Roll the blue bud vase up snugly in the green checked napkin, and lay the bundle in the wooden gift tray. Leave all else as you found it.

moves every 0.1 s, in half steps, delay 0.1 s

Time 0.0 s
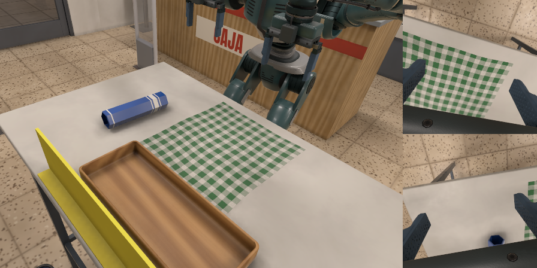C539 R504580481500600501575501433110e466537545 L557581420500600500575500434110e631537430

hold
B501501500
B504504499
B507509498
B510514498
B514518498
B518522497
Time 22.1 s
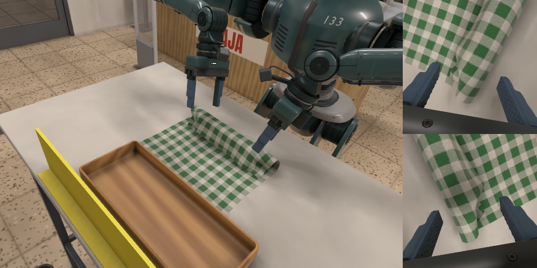C539 R507608412497593463419476447075e469551496 L541607377462593498555524580075e624535343

R522502502478470510500 L503502519493530520500
R517516493483476507500 L495516516495524516500
R509536479490486503500 L481536511497514511500
R503546473496494500500 L472548507498506505500e462518493
R501544472 L472546504
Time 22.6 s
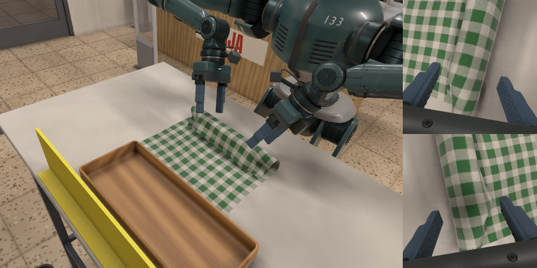C539 R511613410501586449433463435075e468557501 L539613381449586502566537565075e628541341

R501532481 L482530501
L493512499
hold
hold
R500500500500500500460 L500500500500500500460
R500500500500500500460 L500500500500500500460
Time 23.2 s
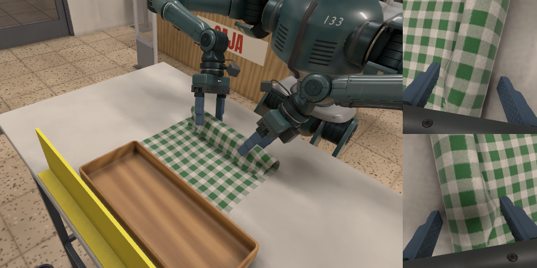C539 R511618407501586449433463436075e468560497 L536618381449586502566537565075e622543341

R500500500500500500460 L500500500500500500460
R500500500500500500460 L500500500500500500460
R500500500500500500460 L500500500500500500460
R500500500500500500490 L500500500500500500490
R500500500500500500490 L503504501500500500490
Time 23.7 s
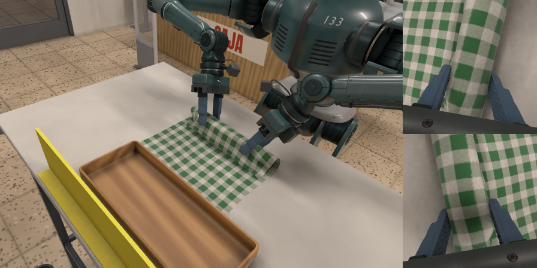C539 R511618407501586449434462435048e468560497 L536618381449586502566538565048e622543341

R497500499508500493490e502488495 L501502497507500492490
R496496497518500483490 L498498496519500480490
R494492497525500475500 L498494496524500473500
R497488499527500471500 L500492500527500469500
R502488504526502472500 L505490504527500471500
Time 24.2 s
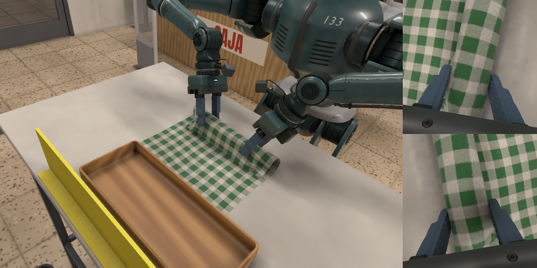C539 R511618406511591459430478432048e468558495 L536617381459590512570523568048e620542341

R508488507526502472500 L509488509527502471500
R509490509526500472500 L512488509527502471500
R508492510526500472500 L511490512527500471500
R508494510527500474500 L510494510526500472500e473512501
R506498506527500474500 L508498507528502473500e473514501
